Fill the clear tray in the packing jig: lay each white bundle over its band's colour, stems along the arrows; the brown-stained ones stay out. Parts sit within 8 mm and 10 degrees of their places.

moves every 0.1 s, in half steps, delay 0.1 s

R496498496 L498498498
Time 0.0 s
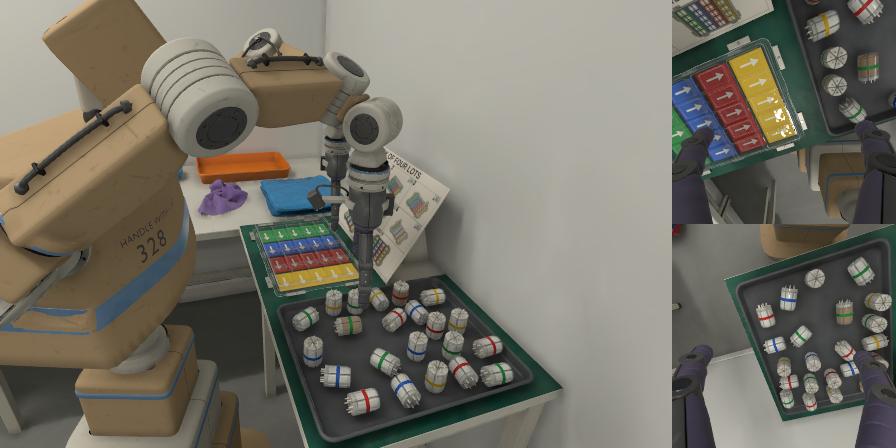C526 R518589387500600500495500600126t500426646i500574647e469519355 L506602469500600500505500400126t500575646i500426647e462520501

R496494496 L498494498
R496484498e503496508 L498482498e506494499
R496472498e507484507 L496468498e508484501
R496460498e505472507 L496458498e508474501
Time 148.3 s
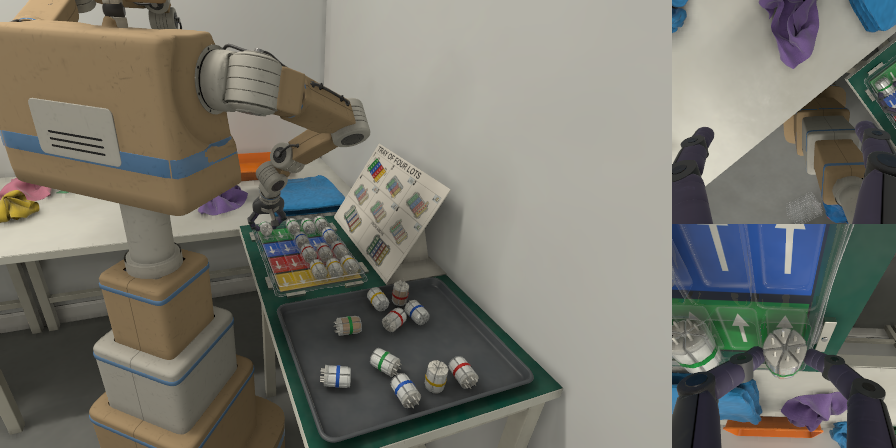C526 R452648530483588545407500464035t500474646i500526647e511553487 L377564568500600500595500469126t500575646i500426647e331489542

R500478496t500490500i500511500
R507460493500502500500t500485500i500515500e511470505
R531446470498504498500i500511500
R560446443493506495500t500494500
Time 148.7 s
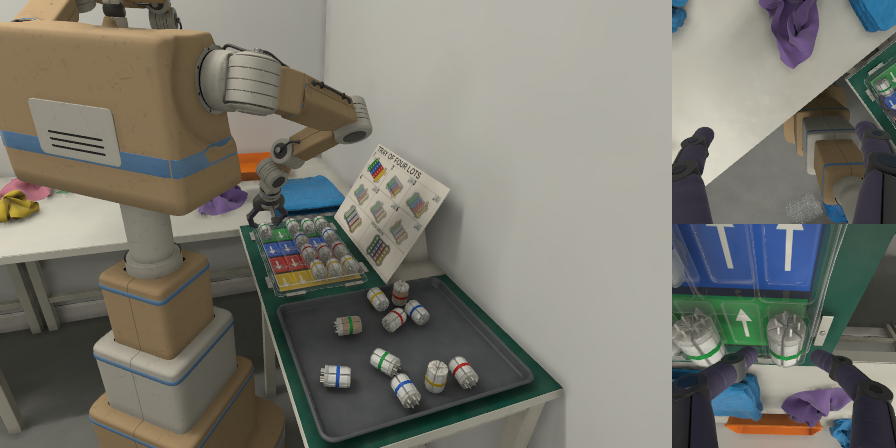C526 R454642529483588545406500465059t500462646i500537647e515548487 L377564568500600500595500469126t500575646i500426647e331489542

R580464422491508495500
R593484413491510493500
R594496411491510493500
R598498408489510493500
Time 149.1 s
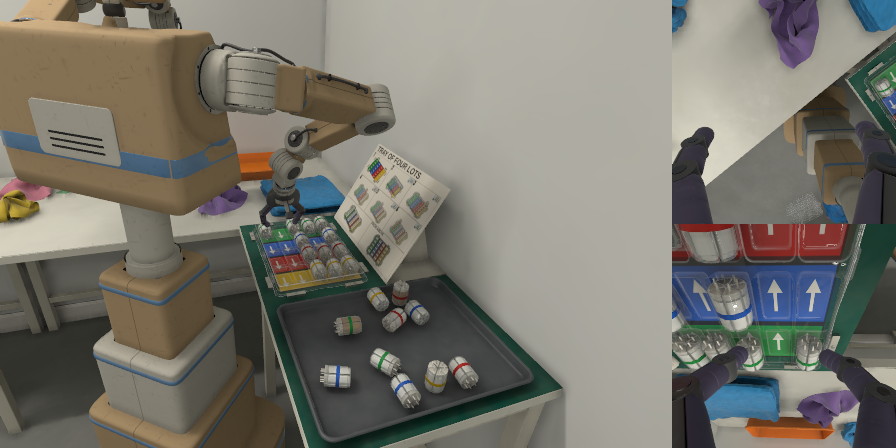C526 R472636512490591541404502471065t500458646i500540647e529542471 L377564568500600500595500469126t500575646i500426647e331489542

R596498406489510493500e557488379
R592498405489510493500e545492366
R588500405489510493500
R587500401489510493500
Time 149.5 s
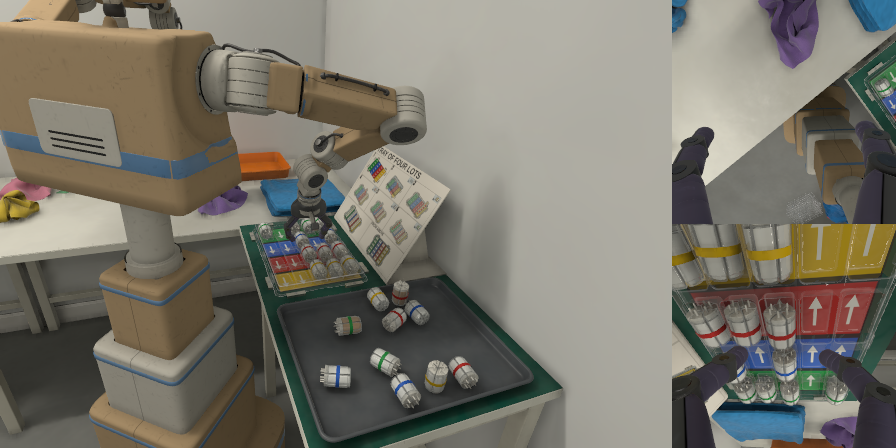C526 R492636492497594534403505478065t500458646i500541647e539539442 L377564568500600500595500469126t500575646i500426647e331489542

R581498396489510493500
R576498391489512493500
R564498388489512493500
R555498381489512493500
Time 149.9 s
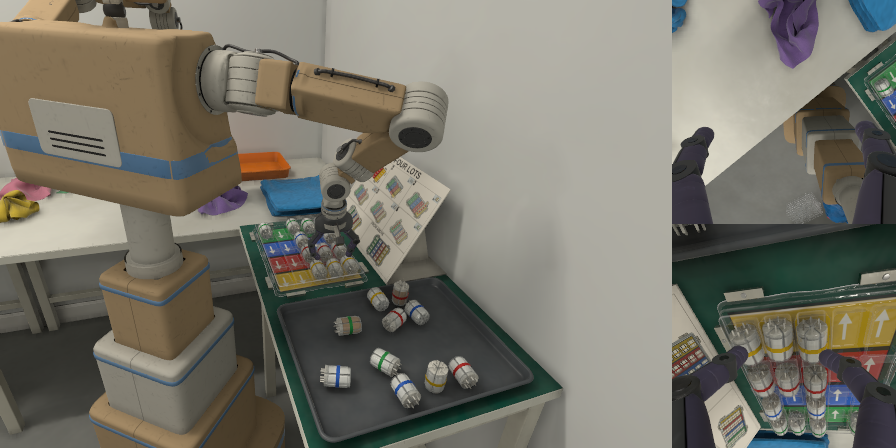C526 R512636466504597525401508486066t500458646i500541647e537532414 L377564568500600500595500469126t500575646i500426647e331490542

R543496380489510493500
R534498373487510493500
R517498371487510493500
R503498369487510493500
